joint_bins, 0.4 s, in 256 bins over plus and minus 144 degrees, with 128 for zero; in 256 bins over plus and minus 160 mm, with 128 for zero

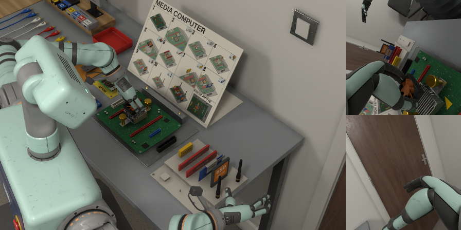R joints 1 14 -12 143 11 -72 111, 440 -177 257, 72 60 -34, 67 -74 11, 81, tips 13 -10 103, 18 89 104, 3 90 105. L joints 1 78 -13 106 122 -58 -64, 388 383 97, 27 5 -96, -21 98 -1, 45, tips 13 -9 105, 17 -66 105, 3 -67 105. Torso joints 290. Base. Camera -85 -733 1306, 34 61 -72, 88 -48 1

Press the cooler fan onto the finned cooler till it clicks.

128 128 128 128 128 128 128 255 128 128 128 128 128 128 128 128 128 130 125 126 124 128 127 127 96 128 128 128 128 128 128 128 128 128 128 128 128 128
